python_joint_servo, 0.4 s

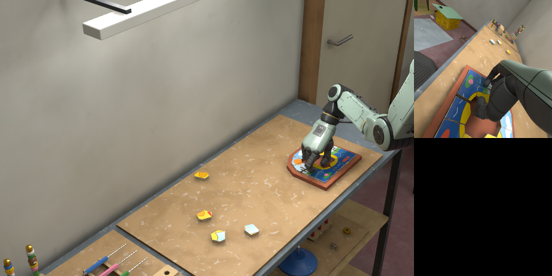R joints 33 18 68 33 -104 -116, 491 -150 31, 0 0 -100, 8 100 0, 18, tips 22 30 129, 23 81 131, 8 54 76, -14 52 67. Torso joints 778. Base. Camera -359 1302 1227, 58 -61 -54, -74 -68 -2
arm.servo_j([0.578, 0.321, 1.188, 0.577, -1.812, -2.020])
arm.gripper.move(0.018)
arm.move_thumb(0.022, 0.030, 0.129)
arm.move_index(0.023, 0.081, 0.131)
arm.move_middle(0.008, 0.054, 0.076)
arm.move_ring(-0.014, 0.052, 0.067)
torso.move(0.778)
base.move(0.000, 0.000, 0.000)

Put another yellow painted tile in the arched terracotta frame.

arm.servo_j([0.567, 0.301, 1.265, 0.589, -1.852, -1.973])
arm.gripper.move(0.021)
arm.move_thumb(0.022, 0.027, 0.130)
arm.move_index(0.022, 0.085, 0.131)
arm.move_middle(0.008, 0.053, 0.079)
arm.move_ring(-0.014, 0.051, 0.070)
